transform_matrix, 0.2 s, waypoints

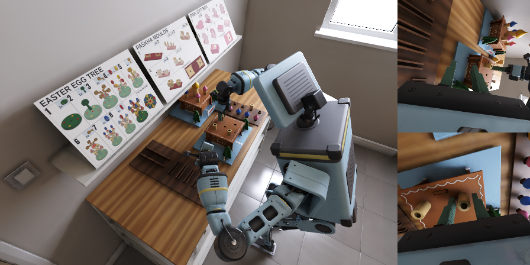R 553 -105 971, 0 0 -100, 1 -100 0, 36. L 510 219 1022, 50 -56 -66, 2 -75 66, 33. Base. Camera 180 771 1858, 36 -57 -74, -86 -51 -1
right matrix: 1.000 0.006 0.000 0.553 0.006 -1.000 -0.003 -0.105 0.000 0.003 -1.000 0.971; gripper: 0.036
left matrix: 0.866 0.015 0.499 0.510 0.339 -0.753 -0.565 0.219 0.367 0.658 -0.657 1.022; gripper: 0.033
base: 0.000 0.000 0.000

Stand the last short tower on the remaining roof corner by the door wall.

right matrix: 1.000 0.005 -0.001 0.553 0.005 -1.000 -0.003 -0.106 -0.001 0.003 -1.000 0.986
left matrix: 0.866 0.015 0.500 0.510 0.339 -0.753 -0.565 0.219 0.368 0.658 -0.657 1.022
